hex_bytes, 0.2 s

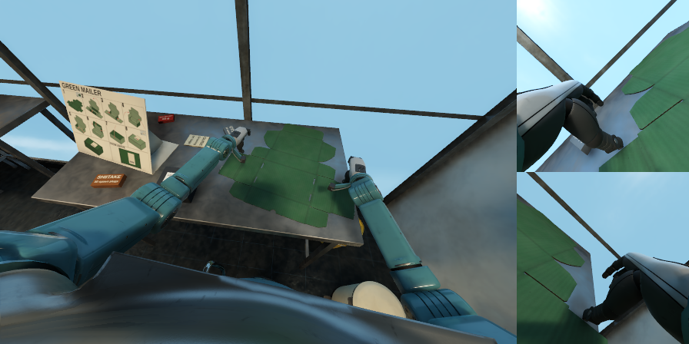R 363 560 424, 17 88 43, 33 -47 82, 49, tips 15 3 124, 16 90 125, 7 44 74. L -60 560 594, 18 88 43, -33 47 -82, 49, tips 15 -3 124, 16 -91 125, 6 -44 75. Base. Head 11 53. Camera 595, 0 80 60, 100 0 0

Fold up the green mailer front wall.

80776C7BB80280F7E87DB8008008008008008008008008008098DC7A57FF7E77D07DA800800800800800800800800800800800800800800
